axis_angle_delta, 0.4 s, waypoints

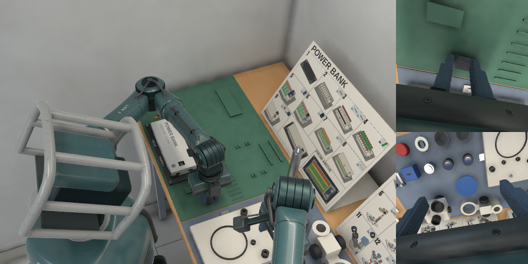R 376 -178 270, 0 0 -100, 0 100 0, 110. L 357 136 18, 0 0 -100, 100 -1 0, 25. Base. Camera 85 -511 1125, 23 61 -76, 93 -36 -1

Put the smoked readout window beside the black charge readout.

left position: -0.1 0.2 1.6; gripper: 2.2
base: 0.0 0.0 0.0
